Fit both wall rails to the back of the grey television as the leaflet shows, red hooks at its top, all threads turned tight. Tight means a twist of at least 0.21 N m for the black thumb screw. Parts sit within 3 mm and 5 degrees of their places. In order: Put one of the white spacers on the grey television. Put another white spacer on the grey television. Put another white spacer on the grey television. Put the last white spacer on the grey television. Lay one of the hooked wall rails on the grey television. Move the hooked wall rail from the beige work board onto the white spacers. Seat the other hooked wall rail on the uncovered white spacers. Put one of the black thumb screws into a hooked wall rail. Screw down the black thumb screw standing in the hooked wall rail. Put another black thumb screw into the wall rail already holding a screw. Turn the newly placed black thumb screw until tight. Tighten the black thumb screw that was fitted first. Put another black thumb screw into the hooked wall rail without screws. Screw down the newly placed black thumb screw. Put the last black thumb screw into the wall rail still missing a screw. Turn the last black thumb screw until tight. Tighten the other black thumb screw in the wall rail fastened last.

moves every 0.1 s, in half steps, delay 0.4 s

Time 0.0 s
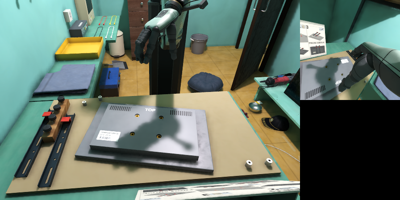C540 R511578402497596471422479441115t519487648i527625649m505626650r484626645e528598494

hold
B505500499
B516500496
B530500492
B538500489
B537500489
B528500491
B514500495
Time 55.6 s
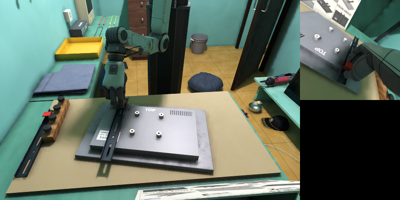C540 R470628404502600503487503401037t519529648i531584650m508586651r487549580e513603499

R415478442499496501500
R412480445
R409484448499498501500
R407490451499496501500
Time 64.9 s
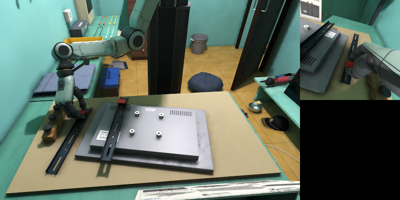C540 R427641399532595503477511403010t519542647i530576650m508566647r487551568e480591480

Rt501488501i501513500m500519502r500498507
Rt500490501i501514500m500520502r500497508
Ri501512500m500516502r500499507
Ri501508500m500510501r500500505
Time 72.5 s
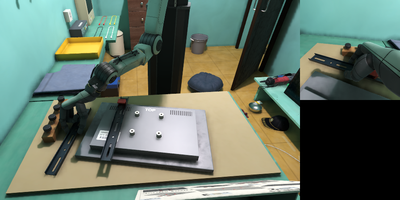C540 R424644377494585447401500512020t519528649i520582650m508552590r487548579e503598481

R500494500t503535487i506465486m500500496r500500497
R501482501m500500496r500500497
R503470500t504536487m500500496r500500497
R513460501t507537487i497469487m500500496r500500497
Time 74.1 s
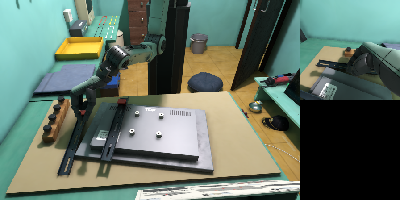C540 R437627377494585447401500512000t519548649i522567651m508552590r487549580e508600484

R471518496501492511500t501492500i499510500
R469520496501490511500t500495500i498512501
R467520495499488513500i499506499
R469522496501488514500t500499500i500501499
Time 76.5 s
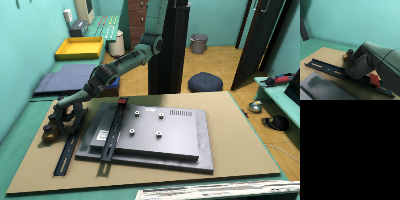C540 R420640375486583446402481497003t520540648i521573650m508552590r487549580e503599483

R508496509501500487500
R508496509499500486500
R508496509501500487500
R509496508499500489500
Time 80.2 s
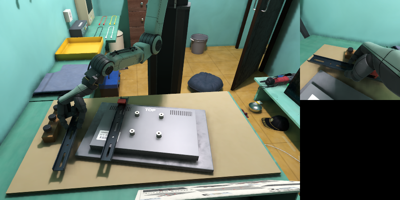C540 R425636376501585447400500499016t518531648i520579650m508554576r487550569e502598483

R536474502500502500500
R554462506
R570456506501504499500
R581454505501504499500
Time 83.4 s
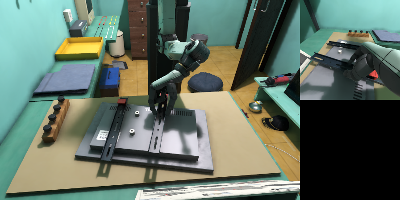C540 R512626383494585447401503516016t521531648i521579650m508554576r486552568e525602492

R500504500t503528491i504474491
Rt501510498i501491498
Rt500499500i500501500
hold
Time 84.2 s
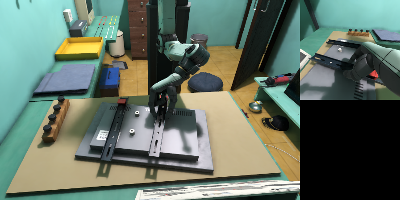C540 R512629383493585448401502516018t521529649i520580650m508554576r486552568e525602492

Ri499506500m500499508r500499506
Rt499497500m500498509r500499506
Rt499500500m500500507r500499506
Rm500500505r501498505
Rt500501500r501498505
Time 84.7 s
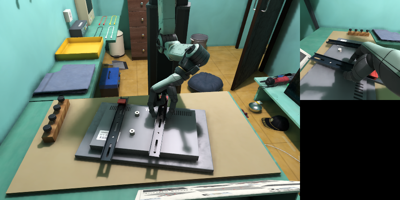C540 R512629383493585448401502516025t520524649i520585650m508553579r486551569e525602492

Rt500501500m500500502
hold
hold
hold
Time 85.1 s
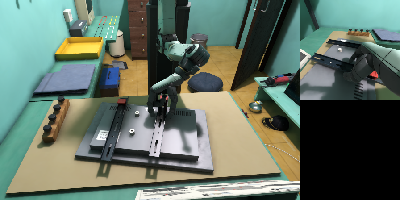C540 R512629383493585448401502516028t520523648i520588650m508552588r487549577e525602492

hold
R501498499500502503500
R504498498t500501500i500497500
R503500500500502503500t500505500i501494500
R500500500
Rt500504500i501494500
R500500500t500503500i500494500
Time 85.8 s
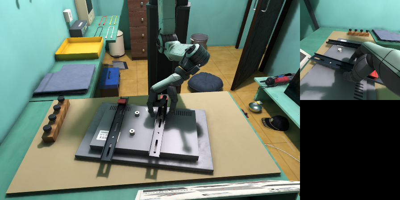C540 R512629383492585448401501517027t520524648i520588650m508552589r487548580e525602492

Rt500503500i500499500
Rt500505499i500493498
Rt501519495i503480494m500500497r500501497
Rt503531490i506468488m500500496r500500496
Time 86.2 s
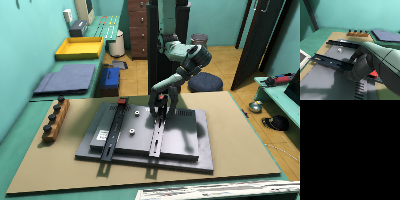C540 R512629383491585448402500517020t520529649i521583650m508552589r487548580e525602491

Rt503535488i506465486m500500496
Rt503535488i504465486m500500496r500500497
Rt505535488m500500496r500500497
Rt506536487m500500496r500500497
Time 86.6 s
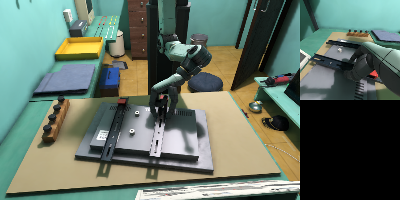C540 R512629383491585448402500517017t520530648i520580650m508552588r487549579e525602491

R499498501500498500500m500500496r500500497
hold
R499498501500498500500t507536487m500500497r500501497
R500500500
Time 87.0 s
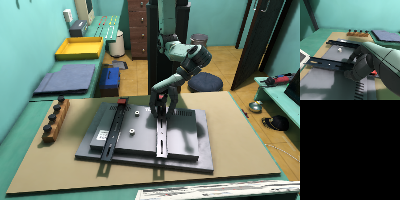C540 R512629383491585448402500517016t518530648i525578650m508552583r487549574e525602491

Rt507536487m500501498r500501497
Rt503519495i500481494m500501500r500500499
R500500500t499500500i500499500m500500501r500499502
Rt499500500i501500500r500499502
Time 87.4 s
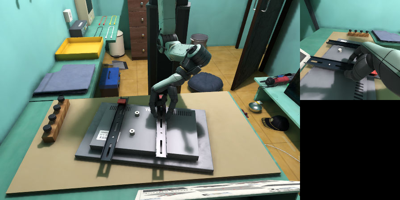C540 R512629383492585448401500516016t519531648i525578650m508552578r487549571e525602492

Rt499500500i501500500
Rt500500499i500500499
Rt500499500i500500499
Rt500496500i499504500m500500501r500500501
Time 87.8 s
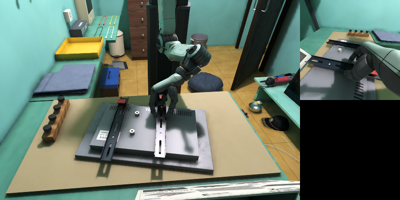C540 R512629383492585448401500516017t520529649i525579650m508553577r487550570e525602492

Rt500493500i498509500m500499506r500500504
Rt500496500i495508500m500500507r500499506
Ri496503500m500500508r500499506
Rt500501500m500501506r500500504
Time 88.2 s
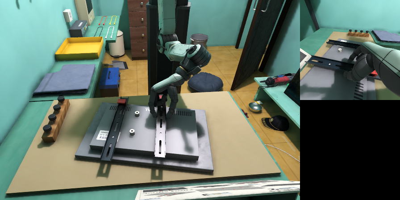C540 R512629383492585448401500516020t519528648i525581650m508553578r487549571e525602492

Ri499499500r500500503
hold
Rr500500501
hold
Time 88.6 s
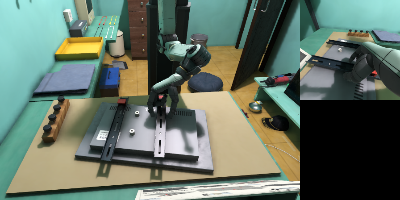C540 R512629383492585448401500516029t519523649i521589650m508552585r487548577e525602492

R500500497500498500500
R499500489
R497500479500498500500
R497500473500496500500
R497500470
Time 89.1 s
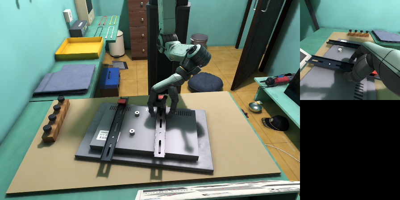C540 R512629383492585448401500516028t519523648i520588650m508553589r487548580e525602492

R498498469500498500500
R497500470500496500500
R495500469
R497500470499498499500
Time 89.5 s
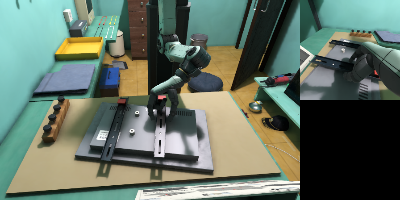C540 R512629378493585448401500513028t519523648i520588650m508553589r487548580e526602489

R497498470497496500500
R497498470499496501500
R498500472
R499500475500498500500
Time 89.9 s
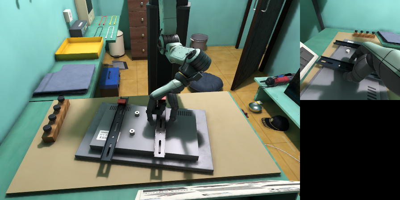C540 R511629371494585448401500512028t519523648i520588650m508553589r487548580e526600484

R496500483
R498498490500498500500
hold
hold
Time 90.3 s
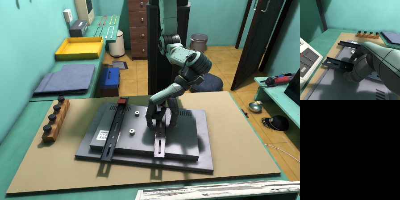C540 R511629365495585447400500509028t519523648i520588650m508553589r487548580e527599479

hold
Rt501503500i500496500
R499500501t501505500i500495500
Ri500495500
Rt500504500i500494500
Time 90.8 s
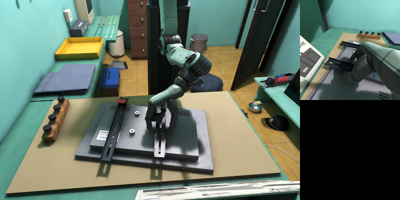C540 R511629363496585447400500508028t519523648i520588650m508553589r487548580e527598477

Rt499503500i500494500
Rt500504500i501494500
R500500500500502500500t500502500i500496499
R497500500t501506499i501493498m500500498r500500498
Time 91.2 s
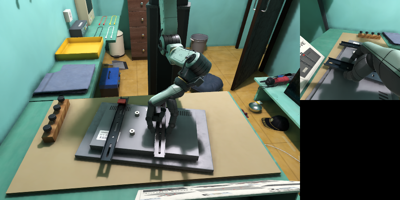C540 R510629363496585447400500508021t520528649i520583650m508553589r487548580e527598477

R497500500500504500500t501511498i501489497m500500496r500500496
R497500503t501512497
R497500503500504500500t501513497i502488497m500500496r500500496
R497500503500504500500m500500496r500500497
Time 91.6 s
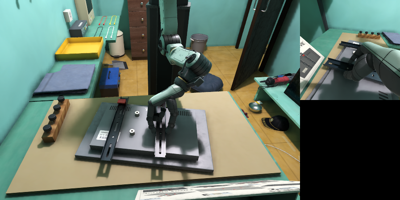C540 R510629363495585447400500509019t519528649i520580650m508553589r487548580e527598477

R499500501500504500500m500500496r500500497
Rm500500496r500501497
hold
Rm500500497r500501497
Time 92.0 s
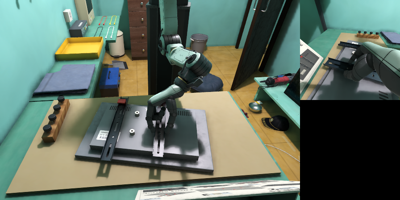C540 R509629363494585447401500512017t520530648i520580650m509553584r487548575e527598477

Rm500500497r500501497
hold
Rm500501498r500501498
R499500501
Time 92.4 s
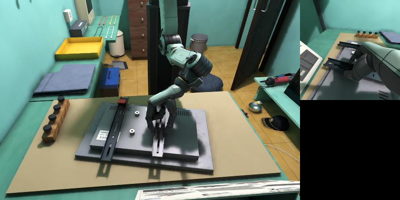C540 R509629363493585448401500513017t520530648i521580650m509553579r487549571e527598476

R497500503500502500500
hold
Rt501509498i501491498r500501500
Rt500503499i500497499
Rt500499500i500501500r500499500
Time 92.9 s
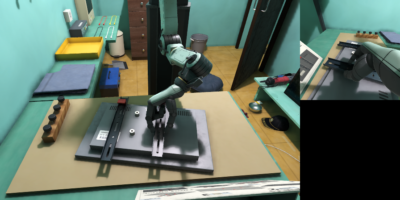C540 R509629364493585448401500513018t520530648i521580650m509554576r487551568e527598476

Rr500499500
Rt500499500i500501500
hold
Rt500497500i500503500
Rt500494500i499507500m500499504r500499504
Rt500495500m500499507r500499506
Rt500498500m499500507r500499506
Rt500501500m499500507r500499507
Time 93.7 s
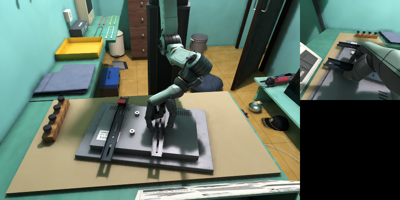C540 R509629364493585448401500514021t520527648i520582650m509554576r487550567e527598476

Rt500501500m500500506r500499506
Rm500499504
Rm500500503r500500502
hold
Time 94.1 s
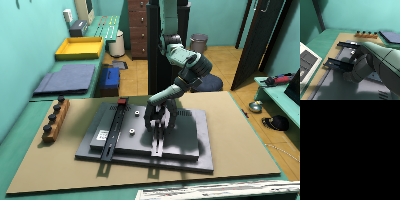C540 R509629364493585448401500514029t520523648i519589650m508553583r487549574e527598476

R500498500
R500492500m500500501
R499486501t500501500i500498500
R489482506t500503500i500496499
R474482514497500500500t500507500i501492499m500500497r500500498
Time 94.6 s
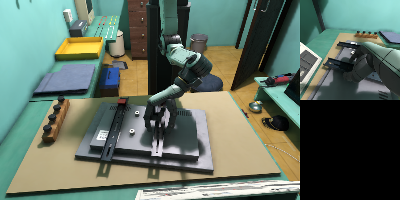C540 R509629364493585448401500514028t520523648i519589650m508552589r487548579e527598476

R455486527497498500500t500501500i500498500m500501500r500500501
R435492536496498502500i500502500m500500501r500500501
R424496542493498502500
R418500547493498502500
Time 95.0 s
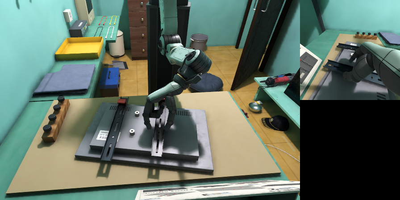C540 R507626365493585447401500514025t520525648i520586650m508552589r487548579e527598476

R415504547494496500500t500499500
R415506547493498502500
R423506544493498502500
R434508538494498500500
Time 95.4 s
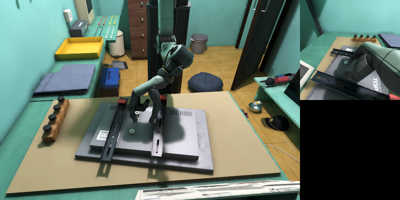C540 R493624373493583444401500512025t520526648i520587650m508552589r487548580e522601486

R452506527496500502500
R471506517
R488502508
hold
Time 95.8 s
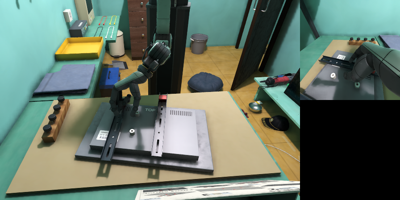C540 R475625382495580440400501509025t519525648i520587650m508552589r487548580e519603499

R500500500
hold
R500502497
R500504494
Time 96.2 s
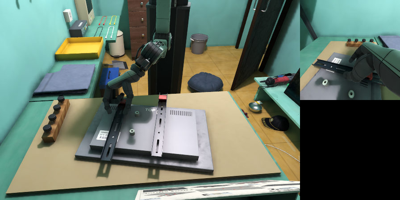C540 R469626385494579439400500509025t519525648i520587650m508552589r487548580e519604503

R499508489
R499512486
R498514485
R498516487
R500516492
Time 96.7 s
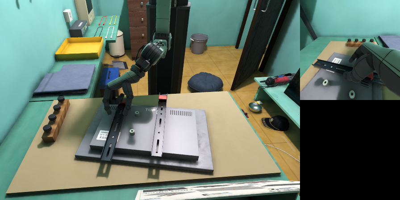C540 R469627384494579439400500510025t519525648i520587650m508552589r487548580e519603503

R500516497
R500514500t500501500
R501510501t500505500i500497500
R501506501
